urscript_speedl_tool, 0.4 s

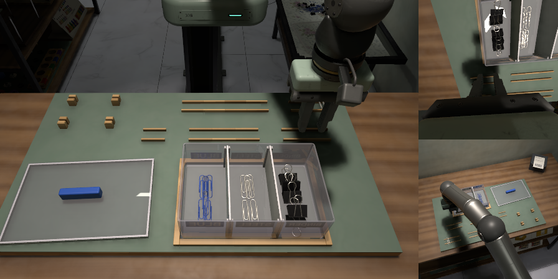R 179 402 369, 0 100 0, -100 0 1, 23. Camera 519, 0 77 64, 100 0 0

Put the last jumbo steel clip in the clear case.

speedl(in_tool([-0.190, -0.101, 0.046, 0.00, 0.00, 0.00]), a=5)
rq_move(201)
